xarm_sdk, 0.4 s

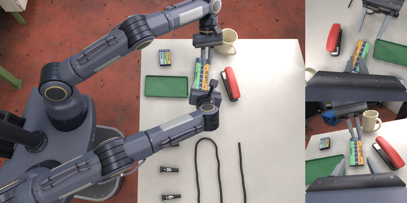R 596 318 70, -1 78 -63, 100 1 0, 66. L 602 435 71, 18 -59 -79, -95 -30 0, 16. Camera 457 -78 885, -6 35 -94, 99 16 0
right.set_servo_cartesian([596.3, 317.8, 70.4, 179.7, -51.0, 90.9])
right.set_gripper_position(510)
left.set_servo_cartesian([602.4, 435.4, 71.1, 179.8, -38.0, -72.4])
left.set_gripper_position(126)

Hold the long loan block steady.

right.set_servo_cartesian([596.5, 318.0, 70.3, 179.7, -51.0, 90.8])
left.set_servo_cartesian([605.7, 455.6, 72.5, 179.8, -39.0, -65.6])
